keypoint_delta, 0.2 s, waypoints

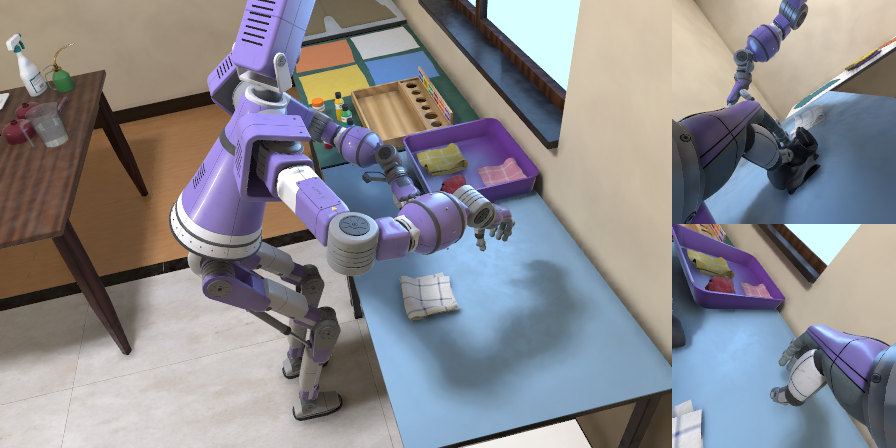R 245 980 1000, 2 100 2, 69 -3 72, 37, tips 15 21 124, 21 73 125, 4 73 125, -13 73 122. L 71 1074 1185, 17 80 -58, -23 60 77, 2, tips 17 -42 123, 23 -60 126, 4 -58 125, -12 -51 122. Base. Camera 1876, -9 66 75, 99 13 0

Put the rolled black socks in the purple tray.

Rt500500500i500500500m500500500r500500500 L500501500501497497499503503t501480491i497517493m501507496r500499500
